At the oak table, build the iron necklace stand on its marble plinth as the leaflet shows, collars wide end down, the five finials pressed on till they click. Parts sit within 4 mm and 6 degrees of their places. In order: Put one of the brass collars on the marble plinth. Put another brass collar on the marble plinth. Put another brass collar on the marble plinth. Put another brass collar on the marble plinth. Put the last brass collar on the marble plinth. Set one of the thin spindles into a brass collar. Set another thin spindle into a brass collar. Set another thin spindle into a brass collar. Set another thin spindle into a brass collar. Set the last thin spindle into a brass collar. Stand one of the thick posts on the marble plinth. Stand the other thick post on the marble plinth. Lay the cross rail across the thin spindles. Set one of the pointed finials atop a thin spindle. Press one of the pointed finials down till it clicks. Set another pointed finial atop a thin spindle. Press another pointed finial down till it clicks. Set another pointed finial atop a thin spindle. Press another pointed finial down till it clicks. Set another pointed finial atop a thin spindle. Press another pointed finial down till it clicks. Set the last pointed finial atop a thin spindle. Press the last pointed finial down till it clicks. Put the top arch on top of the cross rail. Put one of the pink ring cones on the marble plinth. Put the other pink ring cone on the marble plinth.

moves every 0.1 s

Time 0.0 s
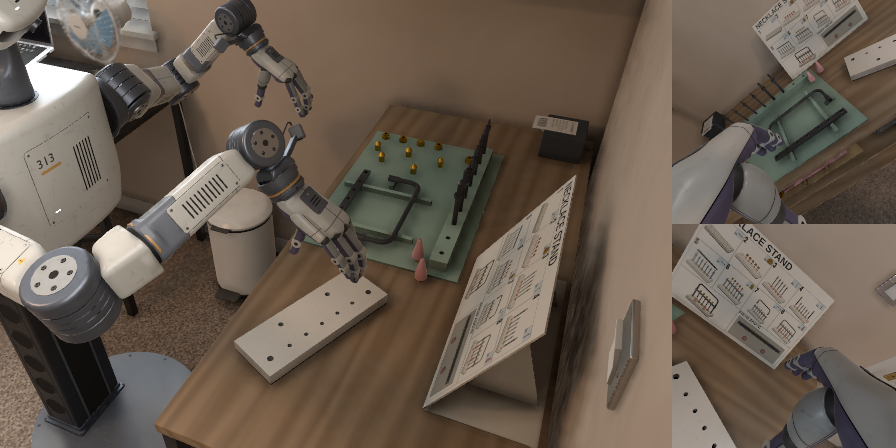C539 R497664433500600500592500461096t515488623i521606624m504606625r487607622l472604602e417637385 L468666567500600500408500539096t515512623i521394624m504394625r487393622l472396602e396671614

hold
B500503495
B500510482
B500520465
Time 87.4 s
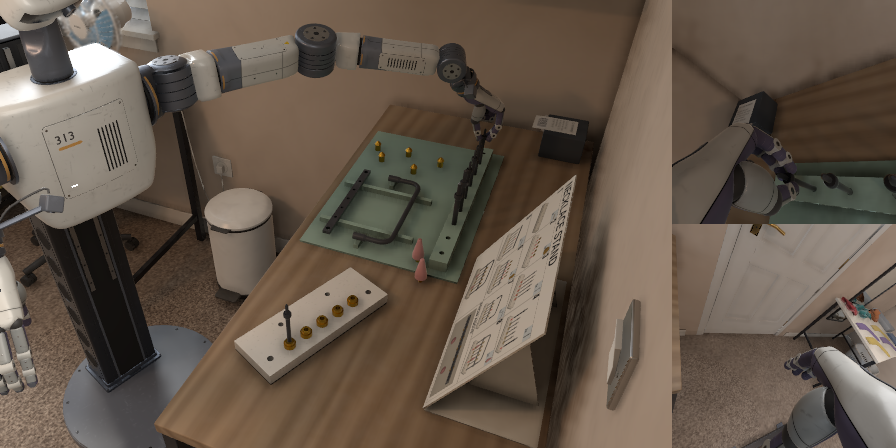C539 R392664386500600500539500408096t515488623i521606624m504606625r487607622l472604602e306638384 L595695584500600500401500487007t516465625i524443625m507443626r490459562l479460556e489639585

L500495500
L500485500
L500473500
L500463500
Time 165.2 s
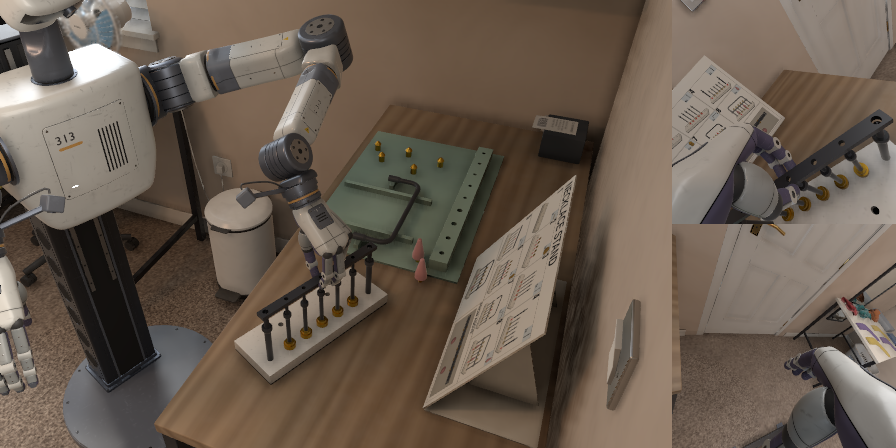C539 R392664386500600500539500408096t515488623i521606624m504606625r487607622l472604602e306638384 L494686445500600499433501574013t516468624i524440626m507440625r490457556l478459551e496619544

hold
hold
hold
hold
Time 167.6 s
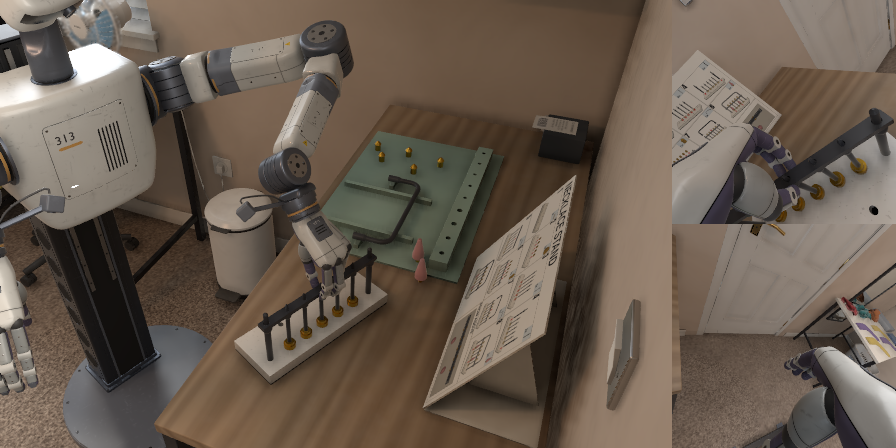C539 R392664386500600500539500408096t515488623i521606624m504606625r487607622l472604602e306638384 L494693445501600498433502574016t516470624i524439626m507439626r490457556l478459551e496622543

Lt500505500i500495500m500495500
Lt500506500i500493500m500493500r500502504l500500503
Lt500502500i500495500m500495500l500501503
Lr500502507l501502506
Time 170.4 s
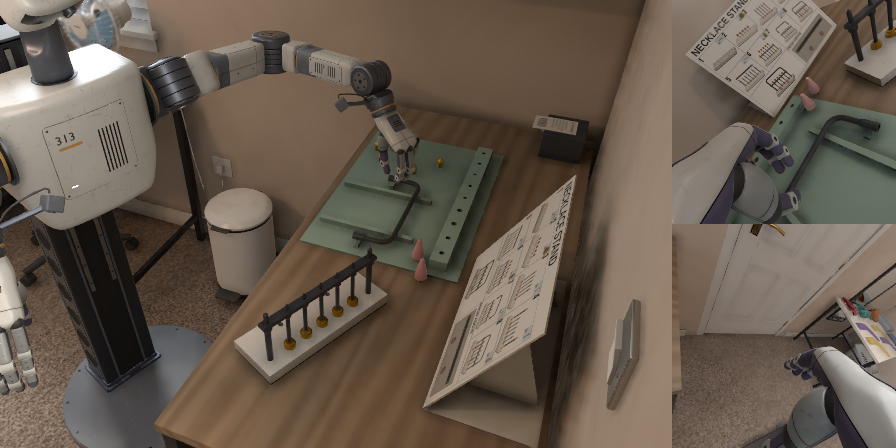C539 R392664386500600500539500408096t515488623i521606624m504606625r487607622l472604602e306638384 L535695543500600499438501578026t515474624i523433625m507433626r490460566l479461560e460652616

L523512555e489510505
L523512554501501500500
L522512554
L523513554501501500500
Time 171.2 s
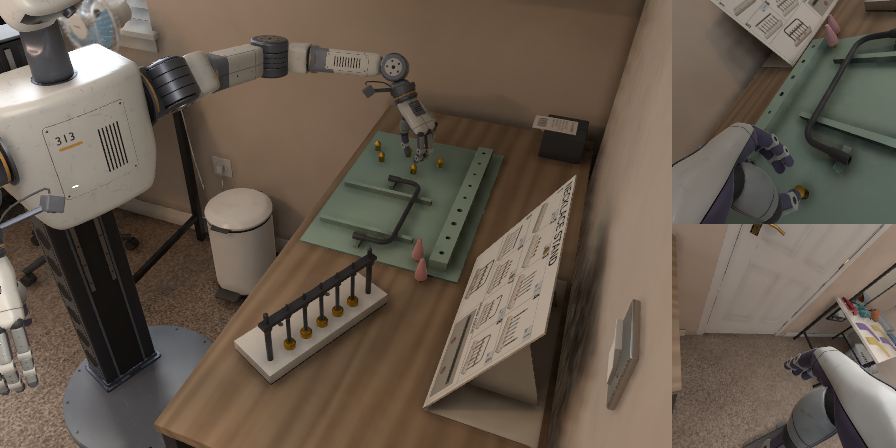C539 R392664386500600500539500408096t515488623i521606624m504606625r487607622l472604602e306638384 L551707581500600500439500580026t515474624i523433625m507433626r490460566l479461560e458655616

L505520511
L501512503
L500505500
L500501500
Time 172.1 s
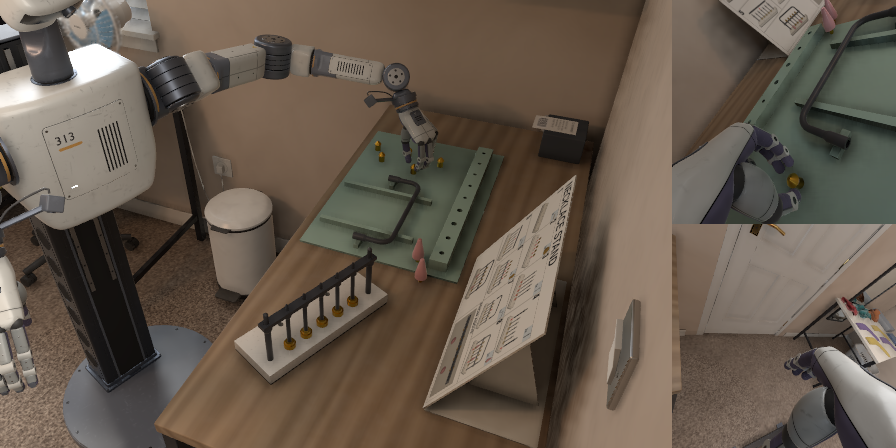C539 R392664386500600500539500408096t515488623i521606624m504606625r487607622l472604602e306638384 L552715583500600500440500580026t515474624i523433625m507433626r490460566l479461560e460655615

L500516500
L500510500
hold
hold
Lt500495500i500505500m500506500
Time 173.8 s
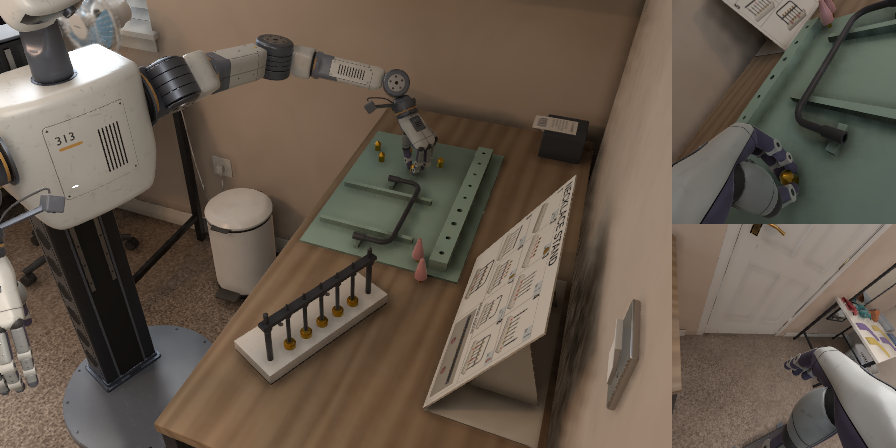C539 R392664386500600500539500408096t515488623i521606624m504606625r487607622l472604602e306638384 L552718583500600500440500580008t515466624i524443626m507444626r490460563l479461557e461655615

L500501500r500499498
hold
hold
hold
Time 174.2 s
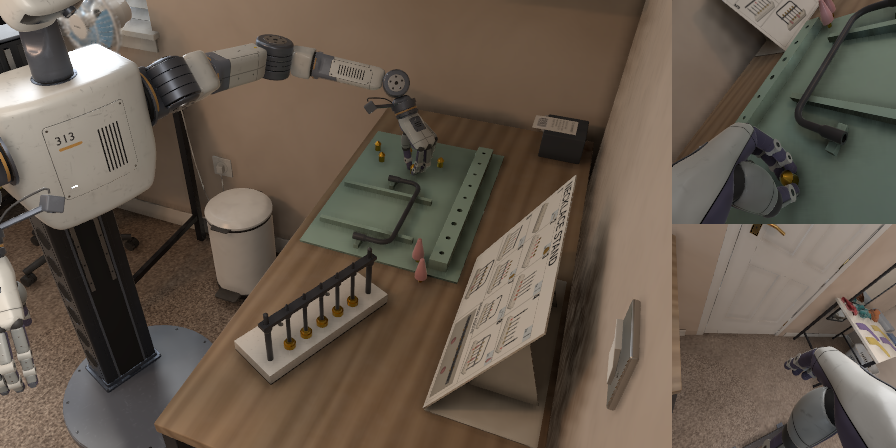C539 R392664386500600500539500408096t515488623i521606624m504606625r487607622l472604602e306638384 L552718583500600500440500580008t515467625i524443626m507444626r490459561l479460556e461655615

L500490499
L498479495
L493469481
L487468465500499500500
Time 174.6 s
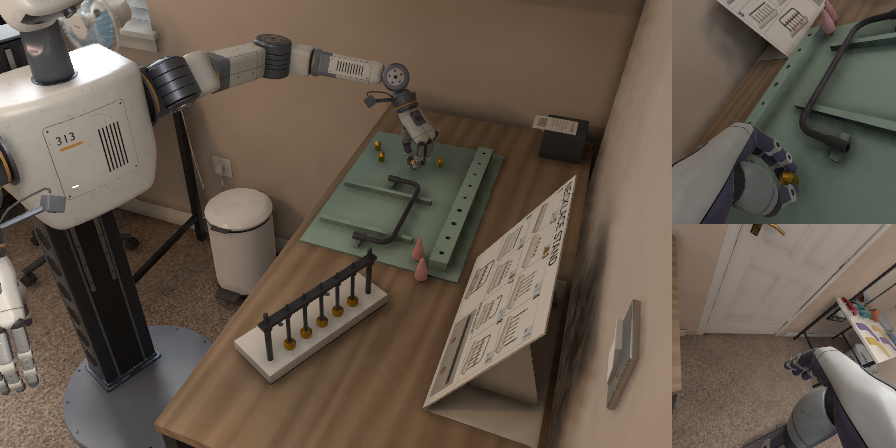C539 R392664386500600500539500408096t515488623i521606624m504606625r487607622l472604602e306638384 L551712580500600500440500580008t515467625i524443626m507444626r491459561l479460556e459655616

L484472452e493500504
L482479447500499500500e497499502
L481482444500499500500t500494498r499499499l500500499e501497500
L480483443t500493498i499503499r499499498l500499498e505494498
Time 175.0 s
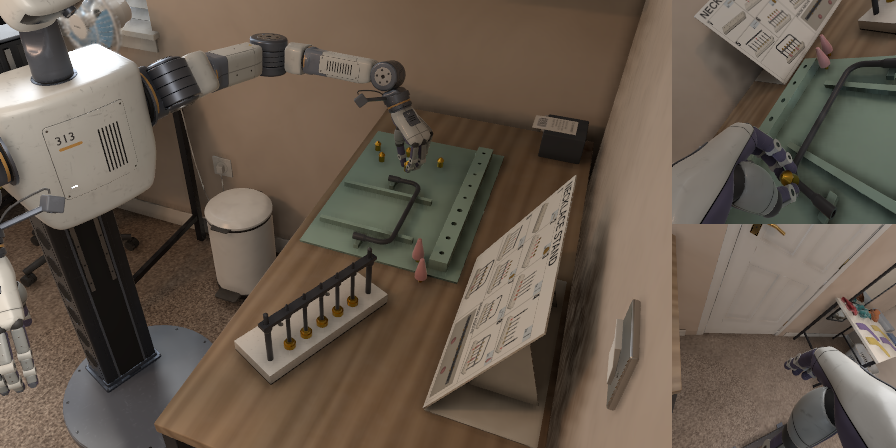C539 R392664386499600500539500408096t515488623i521606624m504606625r487607622l472604602e306638383 L544703561500600500439500579008t515467625i524443626m507444626r490459561l479460556e458654617

L480483443500499500500
L480483444
L480483443499499500500t501494498
L481482443499498500500
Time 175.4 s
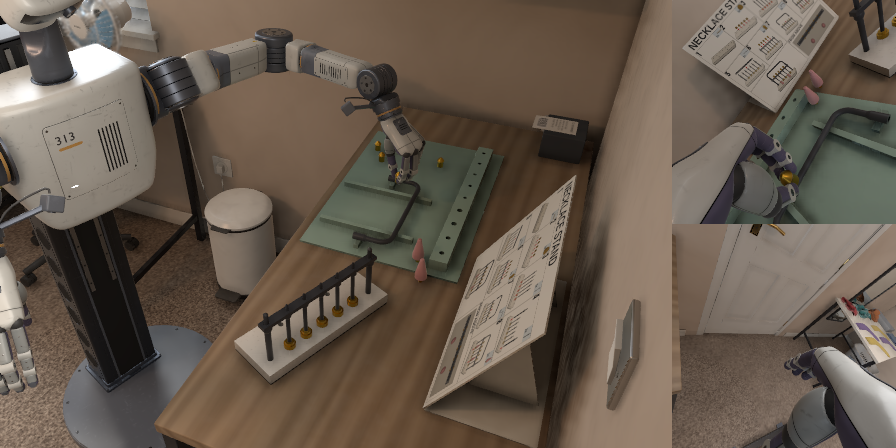C539 R392664386500600500539500408096t515488623i521606624m504606625r487607622l472604602e306638384 L536696539501600501438500578008t515466624i524443626m507444626r490458560l478459554e462650614

L481483444t501495499m500502499
L480483443t500495499
L480483443500499501500
L480483444r500500501l501501501
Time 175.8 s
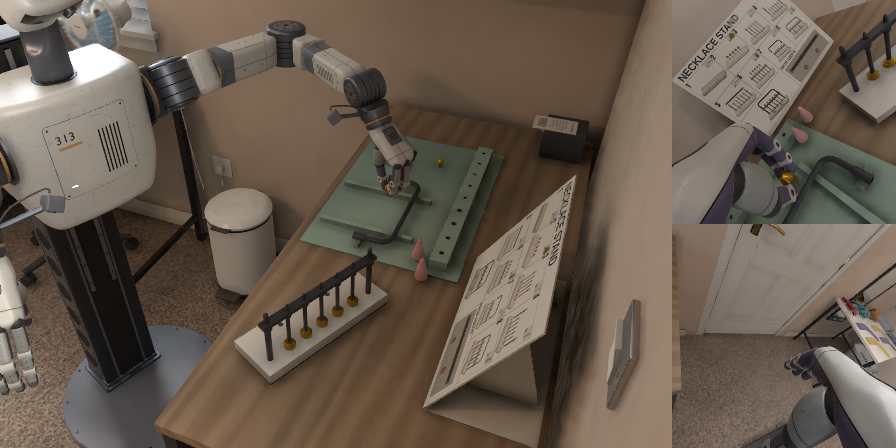C539 R392664386499600500539500408096t515488623i521606624m504606625r487607622l472604602e307638383 L529690518500600500436500577008t515467624i524443626m507444626r490458560l478459554e472643607

L480483444
L480483443499499500500e527473466
L481483443
L481482444
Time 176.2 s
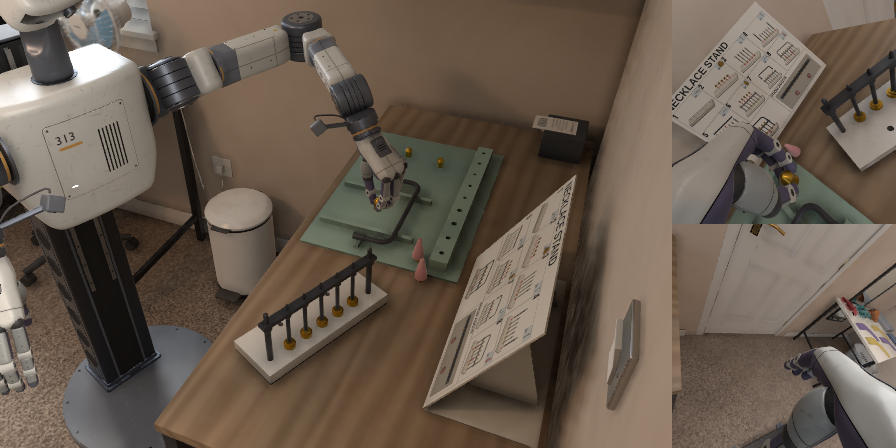C539 R392664386499600500539500408096t515488623i521606624m504606625r487607622l472604602e307638383 L521683496500600500435500576008t515467624i524443626m507444626r490459560l479460555e482633595

L480483444500499500500
L480483444500498500500
L480485444e518473447
L481488445e514475447
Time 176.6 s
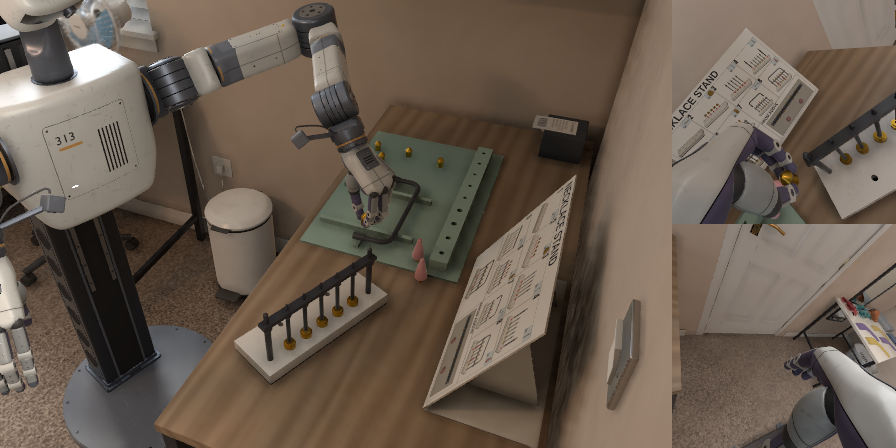C539 R392664386499600500539500408096t515488623i521606624m504606625r487607622l472604602e307638383 L514677475500600500434500575008t515467624i524443626m507444626r490459561l479460555e491623576

L483503452500499500500e511483452
L487518463e509495460
L492526478e506502475
L497522491
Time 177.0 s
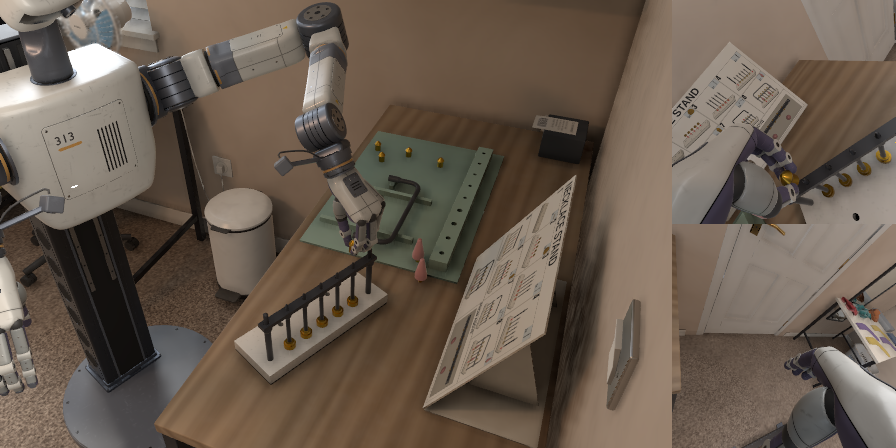C539 R392664386499600500539500408096t515488623i521606624m504606625r487607622l472604602e306638383 L508681460500600501433499575008t515467624i524443626m507444626r490459561l479460555e494619560

L500513498
hold
hold
hold
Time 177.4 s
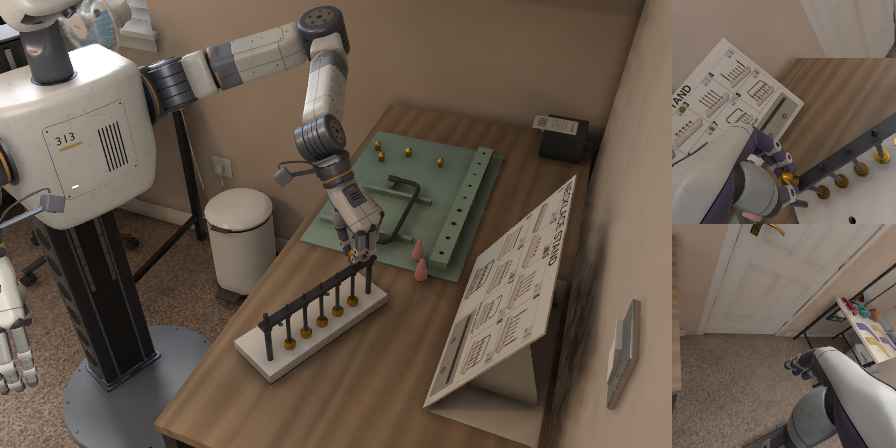C539 R392664386500600500539500408096t515488623i521606624m504606625r487607622l472604602e306638384 L508685459500600500433500574008t515467624i524443626m507444626r490459561l479460555e495620559

hold
L501501501
L501503501
L501505501
L500506500
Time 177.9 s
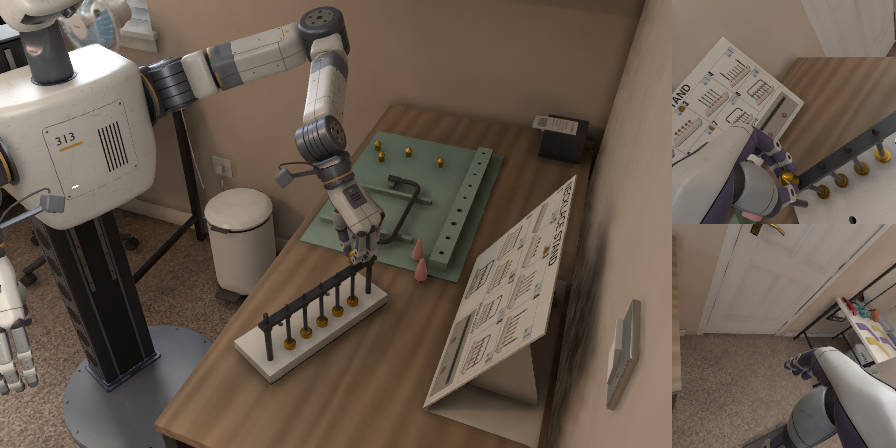C539 R392664386500600500539500408096t515488623i521606624m504606625r487607622l472604602e306638384 L509686459500600500433500575008t515467624i524443626m507444626r490459561l479460555e495621559

L500506500
L500506500
L500506500
L500505500
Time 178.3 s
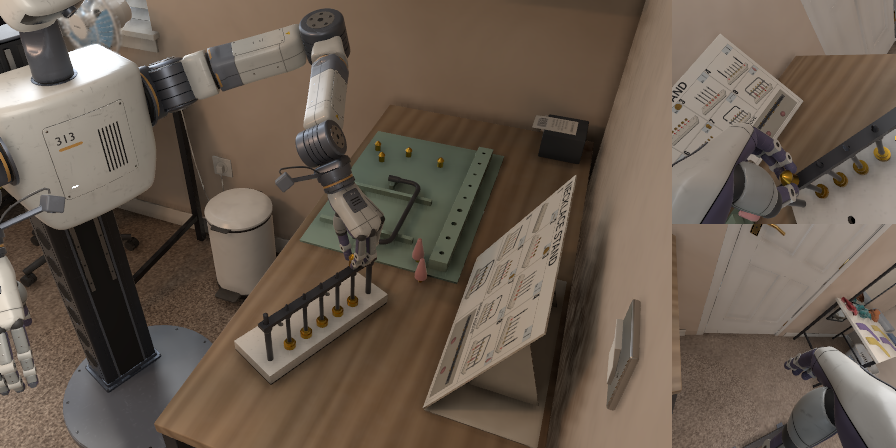C539 R392664386500600500539500408096t515488623i521606624m504606625r487607622l472604602e306638384 L509688459500600500433500574008t515467624i524443626m507444626r490459561l479460555e495622559

hold
hold
hold
Lt501496499i500502499
L500500500t500499500i500501500m500501500
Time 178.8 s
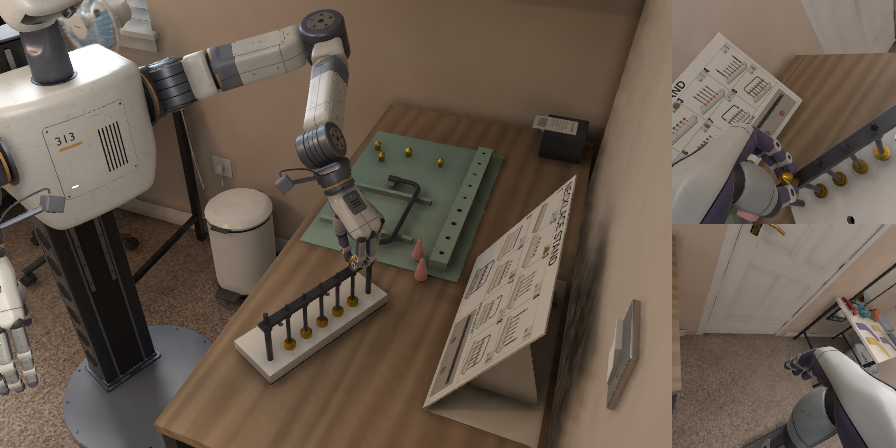C539 R392664386500600500539500408096t515488623i521606624m504606625r487607622l472604602e306638384 L509689459500600500433500575008t515467624i524443626m507444626r490459561l479460555e495622559

Lt500501500i500499500m500499500
Lt500503500i500497500m500497500
Lt500505500i500495500m500495500
Lt500506500i500492500m500490500r500500502l500500502
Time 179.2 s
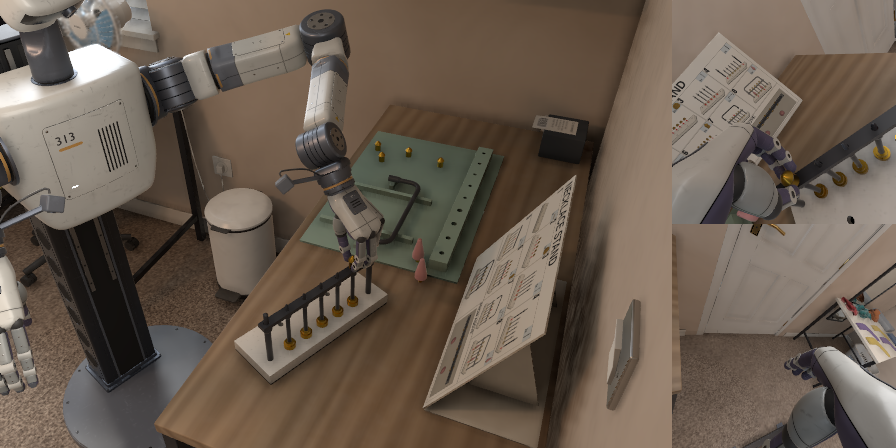C539 R392664386500600500539500408096t515488623i521606624m504606625r487607622l472604602e306638384 L509689459500600500433500574014t515470625i524440626m507441626r490459561l479460555e495622559

Lt500502500i500495500m500493499r500501503
Lm500497499r500502503
L500499500r500501503l500500502
L500494500
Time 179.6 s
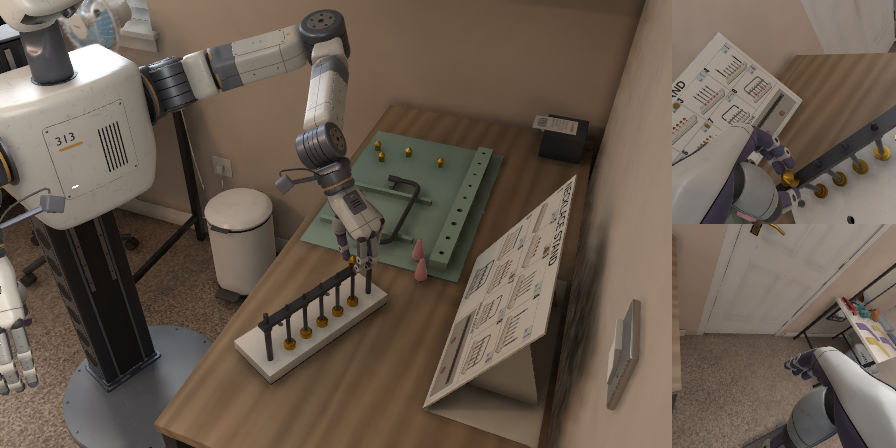C539 R392664386500600500539500408096t515488623i521606624m504606625r487607622l472604602e306638384 L509689459500600500433500574022t515472625i524435626m507435625r490460564l478460557e495622559

L500488500
L500485501r500500501l501500501
L499487502
L499492501
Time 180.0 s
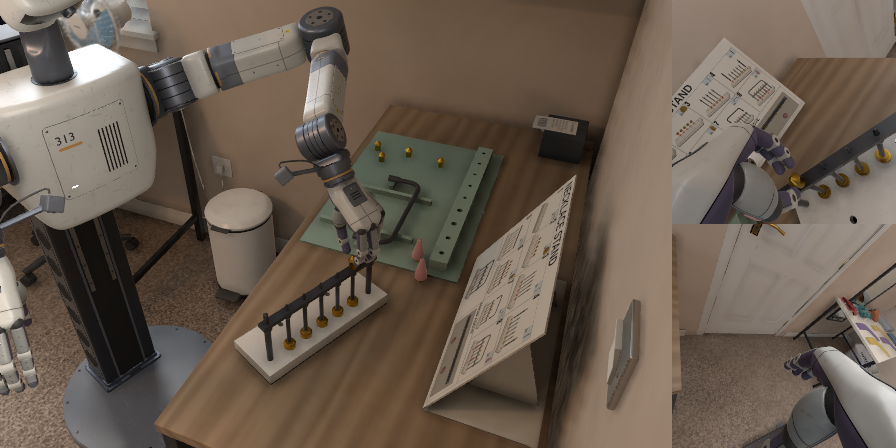C539 R392664386500600500539500408096t515488623i521606624m504606625r487607622l472604602e306638384 L508684460500600500433500574022t515472625i524435626m507435625r490460566l479460559e495621560

Ll500501501
hold
L500500500t500494500i500506500m500505500
hold
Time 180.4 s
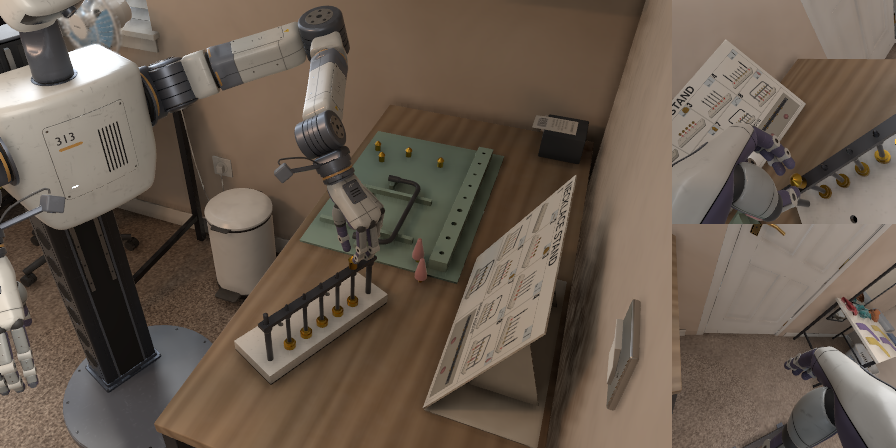C539 R392664386500600500539500408096t515488623i521606624m504606625r487607622l472604602e306638384 L508683460500600500433500574017t515469625i524438626m507437625r490460566l478461560e495620560

Lt500494500i500506500m499505500
Lt500495500i500506500m499505500
Lt500495500i500506500m500505500
Lt500495500i500507500m500505500
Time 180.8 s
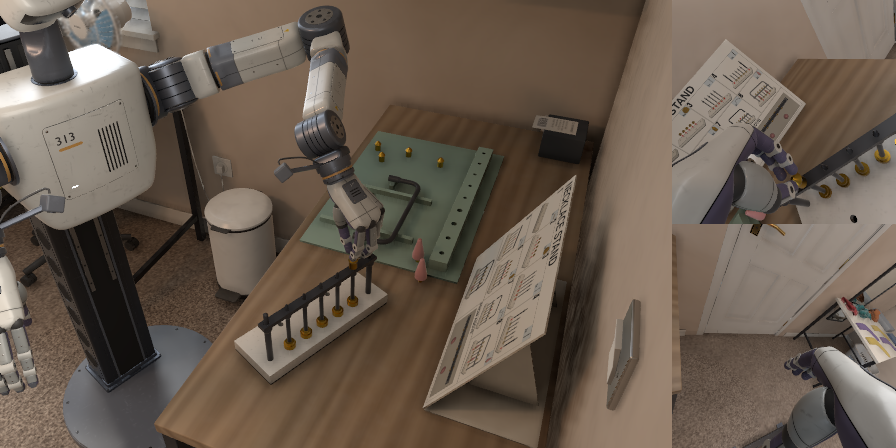C539 R392664386500600500539500408096t515488623i521606624m504606625r487607622l472604602e306638384 L508683460500600500433500574003t515463625i524445626m506444625r490460566l478461560e494620560

Lt500495500m500505500
Lt500495500i500504499m500505500
Lt500494498i499504498m500503499r500499499l500500499
L500503500t501493497i499504498m500503498r500500497l501500497
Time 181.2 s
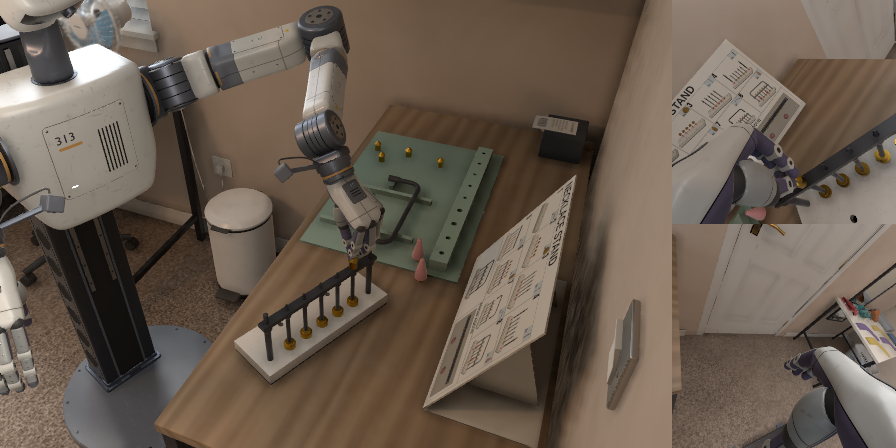C539 R392664386500600500539500408096t515488623i521606624m504606625r487607622l472604602e306638384 L508683460500600500433500574000t515458624i524450625m506448625r490460565l478461559e494620560

L500506500t500495498i499502499m500502499r500500497
L500509500r500500497l501500497
L500510500t501495498i499504499m500502499r500499498l500499498
L500513501r500499498
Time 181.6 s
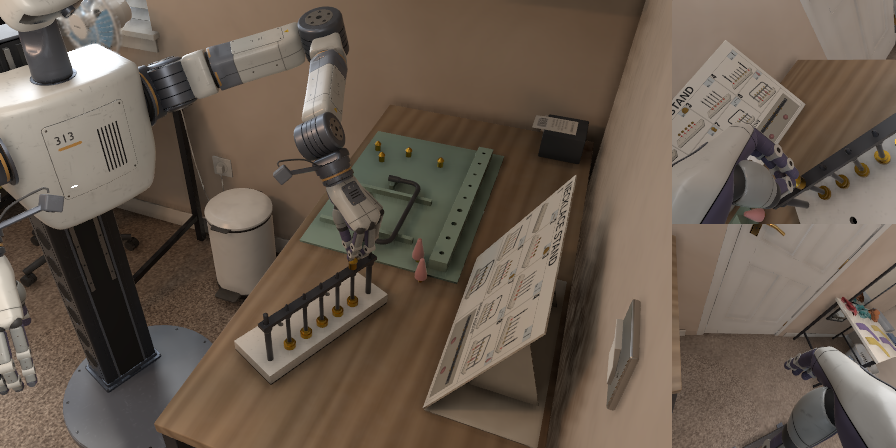C539 R392664386500600500539500408096t515488623i521606624m504606625r487607622l472604602e306638384 L508684459501600499433501575000t515457624i524451625m506449624r490460562l479461556e495621560

L501515501r500499498l500499498
Lt500495499r500499498
hold
hold
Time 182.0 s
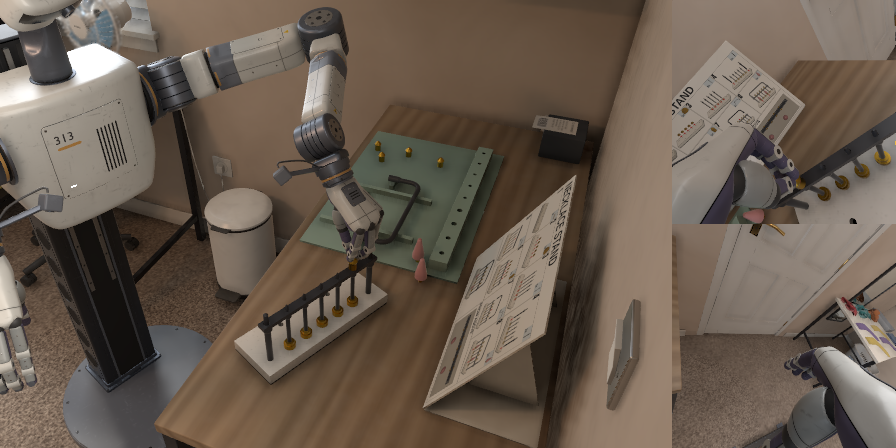C539 R392664386500600500539500408096t515488623i521606624m504606625r487607622l472604602e306638384 L508684459501600499433502575000t515458624i524451625m506449624r490459560l479460554e495621560

hold
L501504502e499496499
L501493504r500500499
L503481512501501500500t501500499i500498500m500497500r500500501l500500501
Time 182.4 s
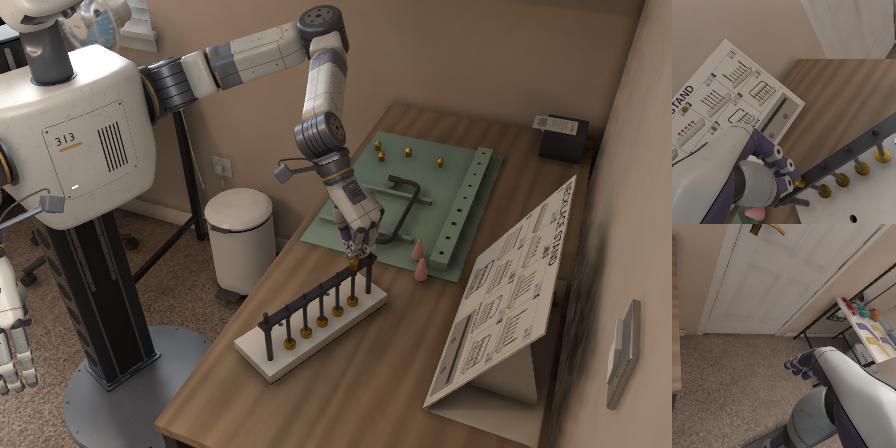C539 R392664386500600500539500408096t515488623i521606624m504606625r487607622l472604602e306638384 L509683460500600500433500575000t515457624i524452625m506448625r490459559l479460554e494620560

L504473524500503500500t500510500i502489501m500490500r500500503l500500503
L506482541500505500500t500516501i501483501m500486501r500500504
L508498553500506500500t500515501i500485500m500487501r500500504l500500503
L510511558500507500500i499490500
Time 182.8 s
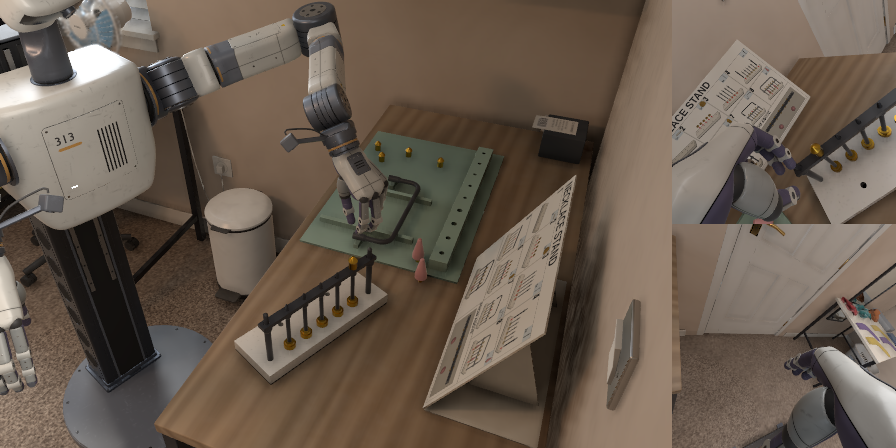C539 R392664386500600500539500408096t515488623i521606624m504606625r487607622l472604602e306638384 L511678476501600500438501579022t515472625i524436625m506434625r490459564l478460557e491623575

L510514559500508500500l500500502
L510513559500508501500r500501501
L509512560500507501500r500501501
L509512559500507500500r500501501l501501501
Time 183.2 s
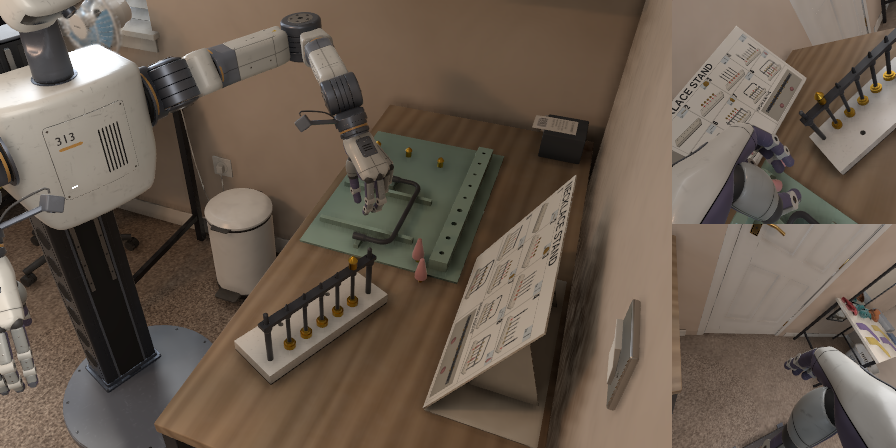C539 R392664386500600500539500408096t515488623i521606624m504606625r487607622l472604602e306638384 L515683498500600499446501584026t515474625i524433626m506432625r490460565l478460559e481635597

L509513559501508500500
L510513559501508500500
L510513560501508500500e463530531
L510513559500507500500e465530525
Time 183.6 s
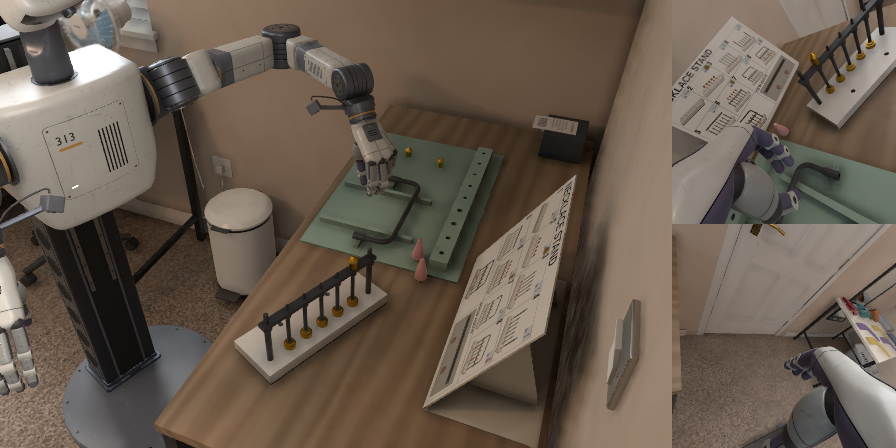C539 R392664386500600500539500408096t515488623i521606624m504606625r487607622l472604602e306638384 L519688521500600500455500589026t515474625i524433626m506432625r490460566l479461560e467646611

L510513559500507500500e467528520
L510513559500507500500e470522516
L510512558501508500500e474520512
L510513558501508500500
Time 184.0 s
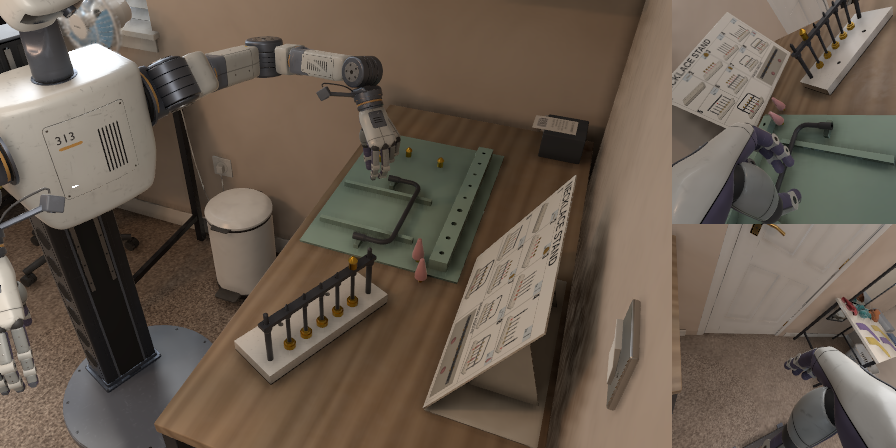C539 R392664386500600500539500408096t515488623i521606624m504606625r487607622l472604602e306638384 L522693544500600500464501593026t515474625i524433626m506432625r490460566l479461560e455656618

L510513559501508500500
L510513560500508500500
L510513560500508500500e490508503
L510512559500507500500e494507501
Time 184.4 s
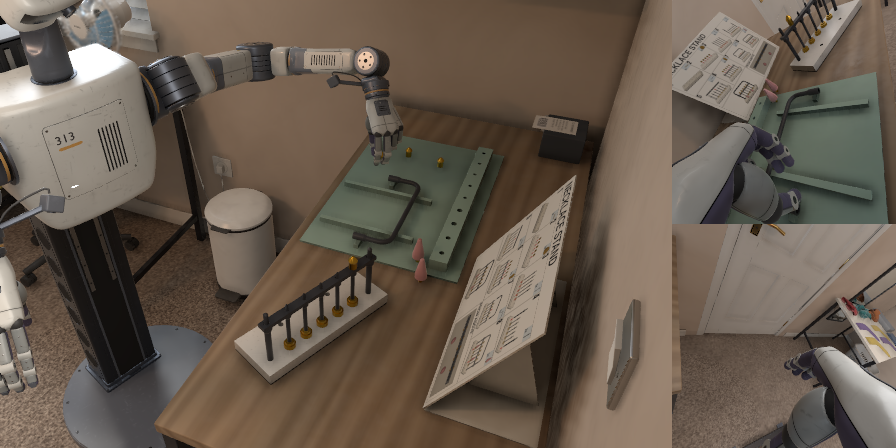C539 R392664386500600500539500408096t515488623i521606624m504606625r487607622l472604602e306638384 L526698567500600499474501597026t515474625i524433626m506432625r490460566l479461560e449661620

L510512558501507500500e498504500
L510512558501507500500e502500499
L509514558501507500500e506498498
L508518551501507500500
